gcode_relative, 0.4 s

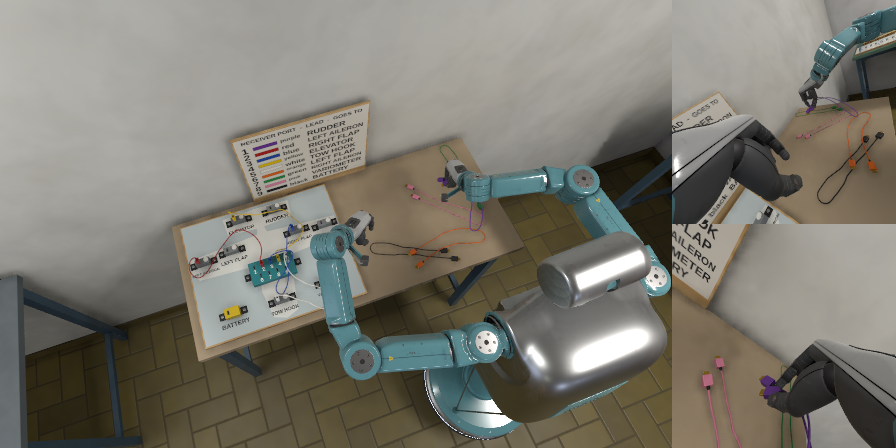R 610 41 126, 16 -4 -99, 96 -21 16, 4, tips 16 33 125, 16 60 126, 7 44 65. L 470 389 242, -4 -31 -95, -75 63 -17, 15, tips 15 -26 124, 15 -68 125, 7 -44 75. Base. Camera 25 622 1356, 41 -13 -90, -33 -94 -2

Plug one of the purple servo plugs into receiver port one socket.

T1 G91 G1 X11.0 Y-57.6 Z6.6 A-15.2 B4.7 C3.3 S0.0
T2 G91 G1 X0.0 Y0.0 Z0.0 A0.0 B0.0 C0.0 S15.4
